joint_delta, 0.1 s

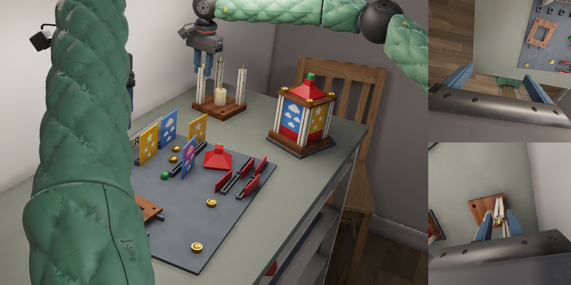R joints 112 37 -121 59 -66 85 -68, 994 -436 135, -1 0 -100, 99 -11 -1, 32. L joints 118 59 -90 105 111 -109 49, 687 362 340, 0 0 -100, 0 -100 0, 110. Torso joints 530. Base. Camera 216 852 709, 42 -77 -48, -85 -52 8

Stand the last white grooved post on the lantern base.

R506499503498500508500500 L500500500501500500500500 B500500500
